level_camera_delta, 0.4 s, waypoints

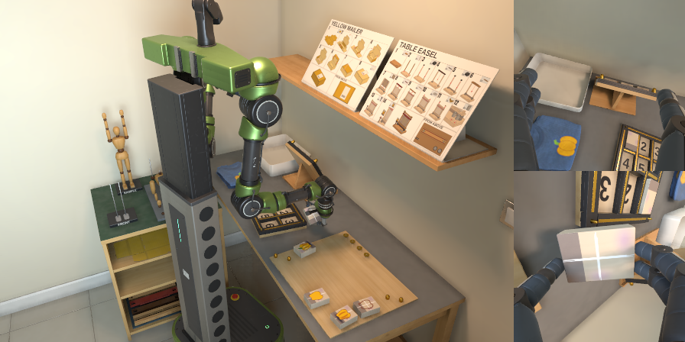R 223 1149 1584, -22 71 67, -38 -70 61, 75, tips 0 -47 146, 12 45 147, -12 45 147. L -53 752 2036, 74 55 38, 52 -11 -85, 126, tips 0 75 145, 12 -74 147, -12 -74 147. Base. Camera 1268, -2 50 87, 100 3 0

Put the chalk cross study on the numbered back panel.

R467495538497559540498t500501500i500499500m500499500 L500500500500500500500 B500500500
